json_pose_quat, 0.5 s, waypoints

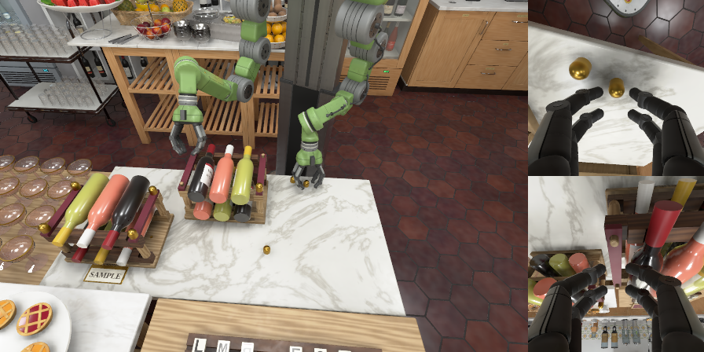R 556 -164 209, 49 22 -84, -42 91 0, 27, tips 18 -21 147, 18 21 147, -18 21 147, -18 -21 146. L 335 202 31, 23 18 -96, -61 79 0, 36, tips 18 26 147, 18 -26 146, -18 -26 147, -18 26 147. Base. Camera 1026 397 809, -60 -34 -73, -50 87 0
{"right": {"position": [0.556, -0.164, 0.209], "rotation": [0.275, -0.204, 0.938, 0.060], "gripper": 0.027, "thumb": [0.018, -0.021, 0.147], "index": [0.018, 0.021, 0.147], "middle": [-0.018, 0.021, 0.147], "ring": [-0.018, -0.021, 0.146]}, "left": {"position": [0.335, 0.202, 0.031], "rotation": [0.138, -0.321, 0.936, 0.050], "gripper": 0.036, "thumb": [0.018, 0.026, 0.147], "index": [0.018, -0.026, 0.146], "middle": [-0.018, -0.026, 0.147], "ring": [-0.018, 0.026, 0.147]}, "base": [0.000, 0.000, 0.000]}

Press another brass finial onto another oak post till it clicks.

{"right": {"middle": [-0.018, 0.022, 0.147], "ring": [-0.018, -0.021, 0.147]}, "left": {"position": [0.334, 0.202, 0.022], "rotation": [0.139, -0.321, 0.936, 0.049], "gripper": 0.029, "thumb": [0.018, 0.023, 0.147], "index": [0.018, -0.023, 0.147], "middle": [-0.018, -0.022, 0.147], "ring": [-0.018, 0.022, 0.147]}}
